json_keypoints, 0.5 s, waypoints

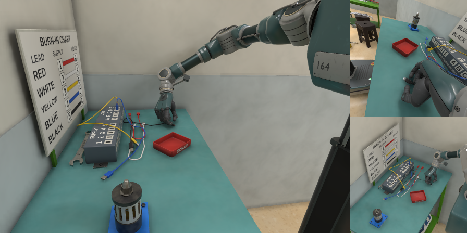R 377 -411 828, -29 19 -94, 52 85 1, 13, tips 18 27 106, 17 67 108, 6 43 74, -10 40 66, -21 39 59. Base. Camera 516 368 1194, -17 -91 -39, -98 17 4
{"arm": {"points": [411.6, -433.5, 940.8, 368.0, -425.0, 828.1, 385.1, -397.2, 828.3], "thumb": [17.5, 27.5, 106.1], "index": [17.2, 66.7, 107.8], "middle": [6.4, 43.5, 74.2], "ring": [-9.7, 40.2, 66.0], "little": [-21.3, 38.8, 59.5]}, "base": [0.0, 0.0, 0.000]}

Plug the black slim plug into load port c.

{"arm": {"points": [430.8, -435.0, 939.8, 379.1, -421.4, 831.1, 396.3, -393.5, 831.4], "thumb": [17.5, 27.4, 106.0], "index": [17.0, 66.5, 107.9], "middle": [6.4, 43.7, 73.5], "ring": [-9.7, 40.3, 66.2], "little": [-20.7, 39.5, 59.0]}, "base": [-0.1, 0.1, 0.000]}
